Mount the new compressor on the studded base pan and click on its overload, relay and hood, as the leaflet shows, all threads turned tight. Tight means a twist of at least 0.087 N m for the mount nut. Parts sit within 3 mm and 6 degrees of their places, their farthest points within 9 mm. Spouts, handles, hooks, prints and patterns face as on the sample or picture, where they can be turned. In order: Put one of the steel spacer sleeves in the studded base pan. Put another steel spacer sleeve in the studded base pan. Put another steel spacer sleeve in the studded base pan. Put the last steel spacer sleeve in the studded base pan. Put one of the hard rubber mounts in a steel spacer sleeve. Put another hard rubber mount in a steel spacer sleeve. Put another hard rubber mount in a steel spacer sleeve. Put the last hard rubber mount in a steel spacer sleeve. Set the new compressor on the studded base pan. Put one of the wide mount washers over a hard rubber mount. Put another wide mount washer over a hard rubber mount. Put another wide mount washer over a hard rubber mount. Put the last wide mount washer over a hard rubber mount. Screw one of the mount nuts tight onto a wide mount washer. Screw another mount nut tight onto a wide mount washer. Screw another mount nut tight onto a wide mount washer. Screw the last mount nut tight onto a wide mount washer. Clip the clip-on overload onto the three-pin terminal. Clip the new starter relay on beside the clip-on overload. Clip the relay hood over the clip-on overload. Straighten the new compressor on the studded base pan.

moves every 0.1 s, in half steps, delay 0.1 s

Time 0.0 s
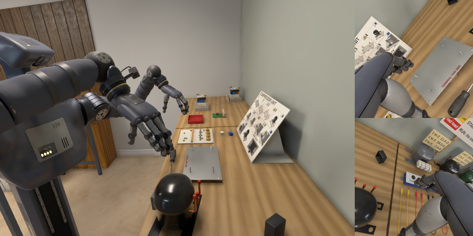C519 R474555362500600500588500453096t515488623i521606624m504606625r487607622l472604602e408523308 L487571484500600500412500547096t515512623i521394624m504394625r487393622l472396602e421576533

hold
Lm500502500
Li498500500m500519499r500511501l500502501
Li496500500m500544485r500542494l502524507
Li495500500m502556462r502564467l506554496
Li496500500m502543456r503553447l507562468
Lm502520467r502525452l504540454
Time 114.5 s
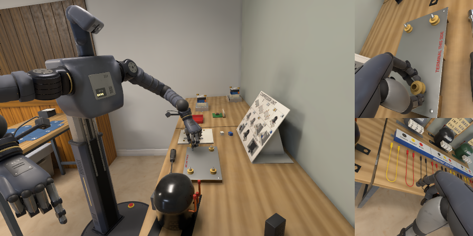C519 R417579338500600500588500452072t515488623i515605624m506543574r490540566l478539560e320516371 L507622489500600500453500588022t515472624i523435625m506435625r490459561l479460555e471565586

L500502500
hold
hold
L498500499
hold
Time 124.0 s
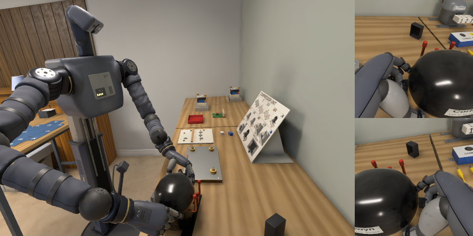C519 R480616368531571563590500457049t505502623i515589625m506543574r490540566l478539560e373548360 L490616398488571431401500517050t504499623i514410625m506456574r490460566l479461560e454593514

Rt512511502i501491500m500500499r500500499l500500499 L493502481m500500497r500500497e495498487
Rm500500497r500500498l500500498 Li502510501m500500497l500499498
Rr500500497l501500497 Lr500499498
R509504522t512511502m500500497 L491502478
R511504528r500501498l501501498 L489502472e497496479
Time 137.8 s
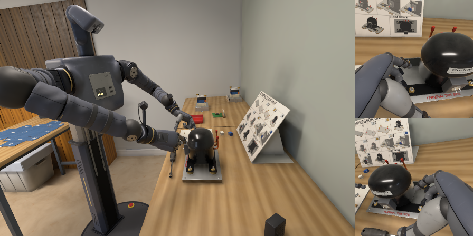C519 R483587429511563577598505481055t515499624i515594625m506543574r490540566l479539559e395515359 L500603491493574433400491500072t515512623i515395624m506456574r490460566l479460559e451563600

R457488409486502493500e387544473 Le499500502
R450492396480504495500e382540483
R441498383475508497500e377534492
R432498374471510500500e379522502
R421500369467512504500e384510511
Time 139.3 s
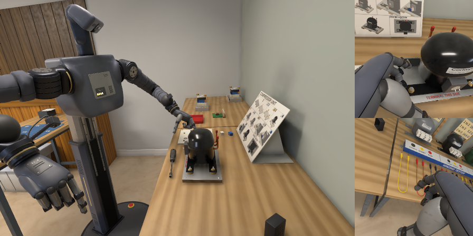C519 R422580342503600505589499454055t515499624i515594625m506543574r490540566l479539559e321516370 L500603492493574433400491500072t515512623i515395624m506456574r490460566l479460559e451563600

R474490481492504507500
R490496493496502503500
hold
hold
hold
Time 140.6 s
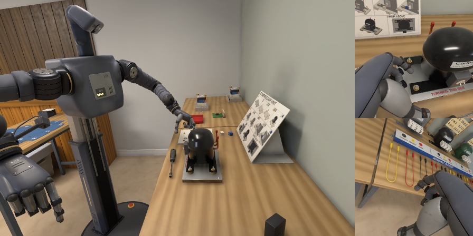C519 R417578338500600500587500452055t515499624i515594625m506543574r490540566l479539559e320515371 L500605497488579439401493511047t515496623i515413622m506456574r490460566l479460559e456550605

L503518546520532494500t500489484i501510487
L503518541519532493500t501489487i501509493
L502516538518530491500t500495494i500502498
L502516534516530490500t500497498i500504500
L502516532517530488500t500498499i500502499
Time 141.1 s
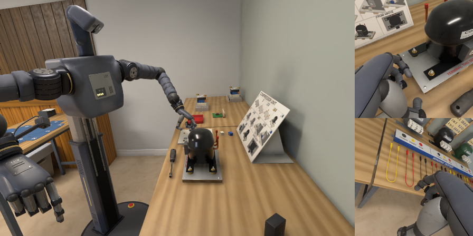C519 R417578338500600500587500452055t515499624i515594625m506543574r490540566l479539559e320515371 L500610509479589459408495538026t516482607i516426608m506456574r490460566l479460559e464531607

L501514529517530488500t501490498i502510497m500500498r500500498l500500498
L499516530517530488500t500498500i500502500m500500501r499500500l500501500
L500516529515532487500t501491498i501509497m500500498r500500498l500500499
L499518530516532485500t500502501i499496502m500500501r500500501l500500501
L500520533516530485500l500500501
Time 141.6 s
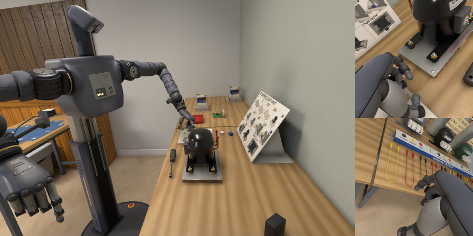C519 R417578338500600500587500452055t515499624i515594625m506543574r490540566l479539559e320515371 L500615518480596479421498562014t517474605i518434606m506456573r490460565l479461559e465526606

L498524537514530485500i499494502
L498528541512530484500m500500501
L497530547510532483500
L497532547510532483500
L498532546510528485500
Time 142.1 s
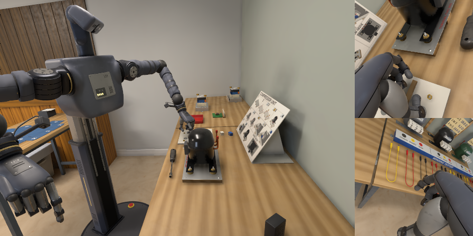C519 R417578338500600500587500452055t515499624i515594625m506543574r490540566l479539559e320515371 L500622529492599494442500581020t516478606i517429608m506456574r490460566l479461560e466521606

L500526538506522487500
L499518526505516489500
L498508513503510495500
L500502504
hold
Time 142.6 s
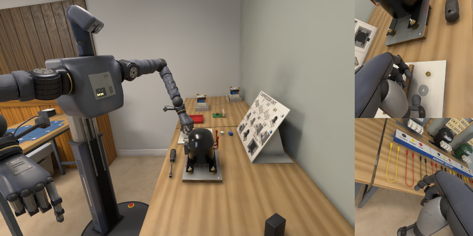C519 R417578338500600500587500452055t515499624i515594625m506543574r490540566l479539559e320515371 L500627537500600500455500589020t516478606i517429608m506456574r490460566l479461560e466520606

L500500500
L500502500
L501510498
L499520497
L498528499
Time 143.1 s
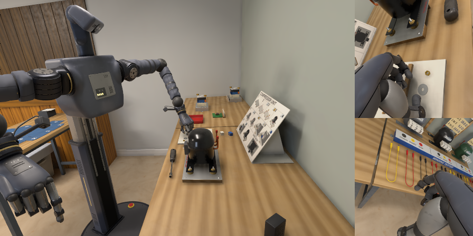C519 R417578338500600500587500452055t515499624i515594625m506543574r490540566l479539559e320515371 L500629536500600500455500589020t516478606i517429608m506456574r490460566l479461560e465523607

L498534499
L500530500
L500524500
L502514501
hold
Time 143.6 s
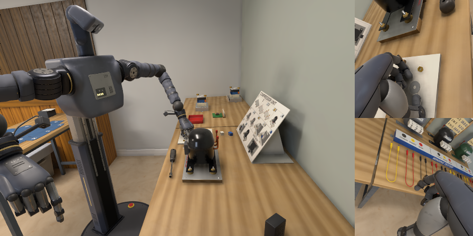C519 R417578338500600500587500452055t515499624i515594625m506543574r490540566l479539559e320515371 L500635536500600499455501589020t516478606i517429607m506456574r490460566l479461560e463531607

hold
hold
Lt501496500i500503501
Lt501495500i500504501
hold
R500500500 Li500504501
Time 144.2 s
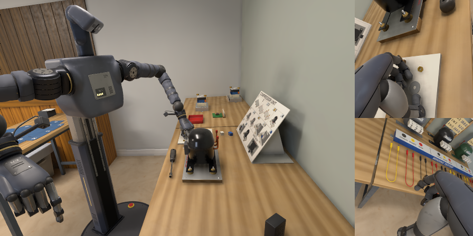C519 R417578338500600500587500452055t515499624i515594625m506543574r490540566l479539559e320515371 L500635536500600499455501589015t517475606i517432607m506456574r490460566l479461560e463531607

Lt500498501i500504501
Li500504501
Lt500497501i500504501
L498506504502500501500t500497500i500504500
Lt500496500i500505500
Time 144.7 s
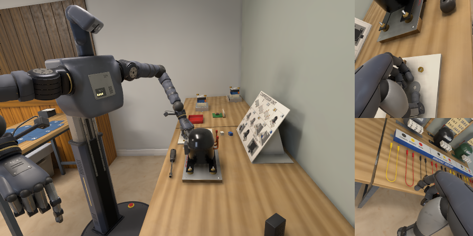C519 R417578338500600500587500452055t515499624i515594625m506543574r490540566l479539559e320515371 L500635536500600499455501589010t517472606i518437607m506457574r490460566l479461560e463531607

Lt500499500i500500501
Lt500499499i500502499m500500499r500500499l500500499
Lt500497498i500503498m500500497r500500497l501500497
hold
Li501504499m500500497r500500497
Lm500500497r500500497l501500498
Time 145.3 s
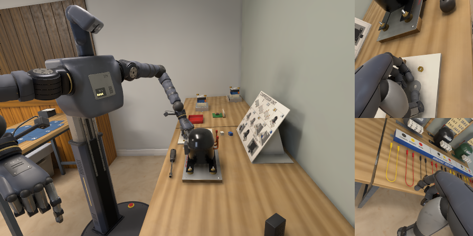C519 R417578338500600500587500452055t515499624i515594625m506543574r490540566l479539559e320515371 L500635536500600500455500589008t517470606i518437607m506456571r490460563l479461557e463531607

hold
Lm500500497r500500497l500500498
Lm500500497r500500497l500500498
L497506501
Lm500500497r500499498l500499498
L497504501
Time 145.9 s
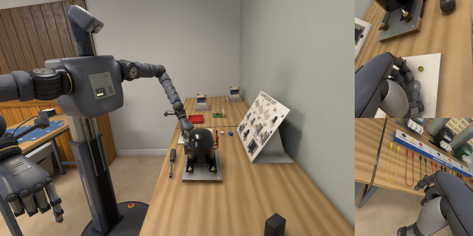C519 R417578338500600500587500452055t515499624i515594625m506543574r490540566l479539559e320515371 L500635536500600500455500589008t518470606i518437607m506456567r490460559l479461554e463531607

L497500501
L497494501t500498499m500499499r499499499l500499499
L497486501
L500480500
L500476500i500505498r500498499
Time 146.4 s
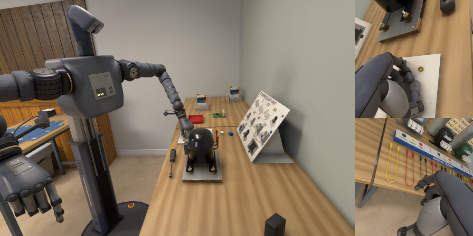C519 R417578338500600500587500452055t515499624i515594625m506543574r490540566l479539559e320515371 L500634536500600500455500589009t518470606i518437608m506456564r490459558l478459552e464528607

L498472499
L500472500
L500478500
L498488499
Lt500499499i501503499m500500502r500501501l500500501
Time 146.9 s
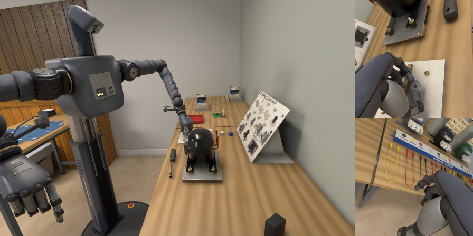C519 R417578338500600500587500452055t515499624i515594625m506543574r490540566l479539559e320515371 L500627536500600500455500589009t518470607i518437608m506455564r490457557l478459552e466521606

Lr500501502l500500502
Lm500501503r500501503l501501502
L501500498t499499499
L506498492500498500500
L512494484
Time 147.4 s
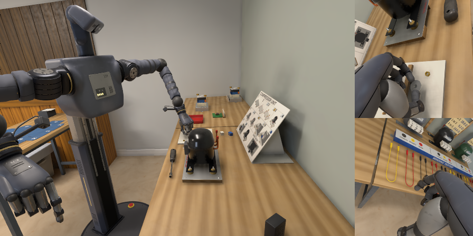C519 R417578338500600500587500452055t515499624i515594625m506543574r490540566l479539559e320515371 L500627536500600500455500589008t518470606i518437608m506456567r490459560l479460554e466521606

L522488468500496500500
L531484453500494500500
L542480436500490500500e481592498
L550478424500488500500
L554478419500486500500
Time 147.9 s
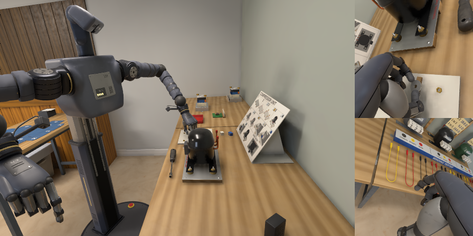C519 R417578338500600500587500452055t515499624i515594625m506543574r490540566l479539559e320515371 L508623524499600500450500586008t518470606i518437608m506456567r490459560l479460554e463540605

L556480416501484498500
L557484414501482498500
L557488412500482500500
L555490413498484499500
L552492419499486497500i500504498
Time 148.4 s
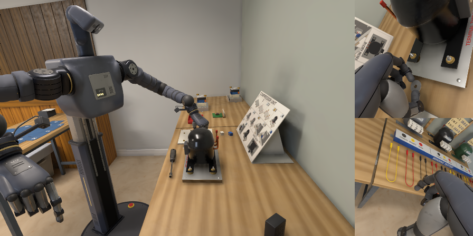C519 R417578338500600500587500452055t515499624i515594625m506543574r490540566l479539559e319515371 L523619502499600500437499578008t518470606i518437608m506456567r490459560l479460554e468567587

L544494430501490498500
L536498444500492500500t500498499i500505498m500500499r500500499
L525498461500494500500t500497499l500499499
L517500475m500499498r500499498
L508500488i501505498
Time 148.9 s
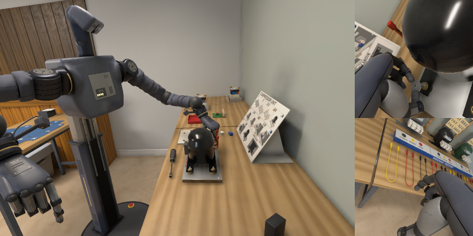C519 R417578338500600500587500452055t515499624i515594625m506543574r490540566l479539559e319515371 L533618486499600500431499573008t518470607i518438608m506456567r490459559l479459554e474574571

hold
L499500502
hold
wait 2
L500510500m500500499l500500499
L502520501
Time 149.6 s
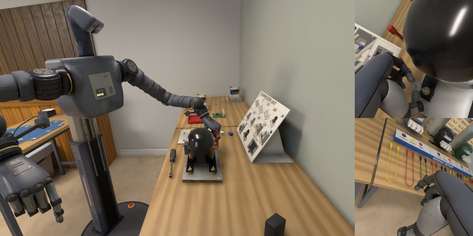C519 R417578338500600500587500452055t515499624i515594625m506543574r490540566l479539559e319515371 L534618485500600500431500573009t518470607i518438608m506455565r490458558l478459553e474574570

L502526501500498500500
L502526501i501505498r500500499
L500522500
L500516500
L499512502
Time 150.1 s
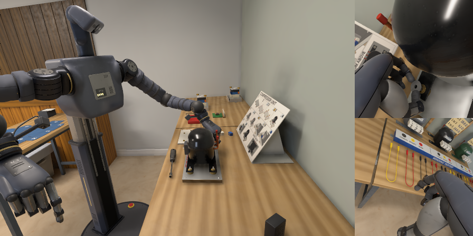C519 R417578338500600500587500452055t515499624i515594625m506543574r490540566l479539559e319515371 L534624485500600500431500572009t518470607i518438608m506455564r490458557l478459552e473576570

L499512502
L500512500
hold
Lt500498498i500504498m500500501r500500501l501500501
Lm500500502
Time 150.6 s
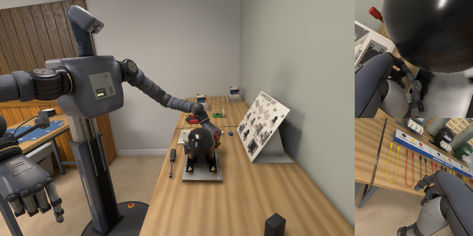C519 R417578338500600500587500452055t515499624i515594625m506543574r490540566l479539559e320515371 L534626486500600500431500572009t518470607i518438608m506455564r490458557l478459552e473577569

Lt500498499i500503499m500500501l500500501
Lt500499500i500501500
Lt500501500i500499500m500500499r500500499l500500499
Lt500503500i500498500l500500499
Lt500504501i500496500m500500499
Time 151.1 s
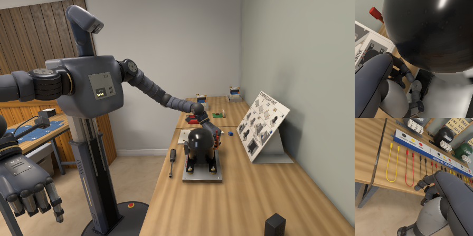C519 R417578338500600500587500452055t515499624i515594625m506543574r490540566l479539559e319515371 L534626485500600500431500572009t518471607i518438608m506455565r490458558l478459553e473577569

Lt499505500i499493500m500501503r500500502l500500502
Lm500501505r500500504
Lm500501507r500501503l501502505
Lt500500499m500500506r500501502
Lr500500502l500500503
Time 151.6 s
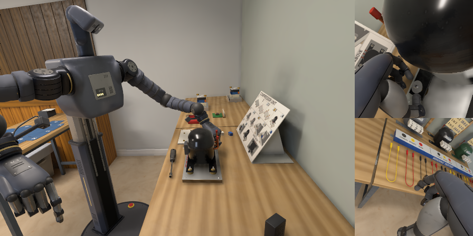C519 R417578338500600500587500452055t515499624i515594625m506543574r490540566l479539559e319515371 L534626485500600500431500572018t517476607i517431608m506457571r490458561l478460556e473577569

Lm500500502r500500502l500500502
Lm500500501l500500502
L499498502r500500502
L499492502
L500484500r500500502
L500480500
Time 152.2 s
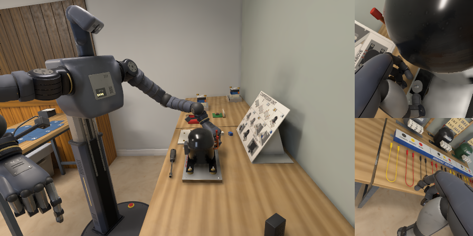C519 R417578338500600500587500452055t515499624i515594625m506543574r490540566l479539559e319515371 L534625486500600500431500572017t517476606i517430608m506457574r490459564l478461559e473576570

L500482500r500501501
L500488500
Lr500501501
hold
hold
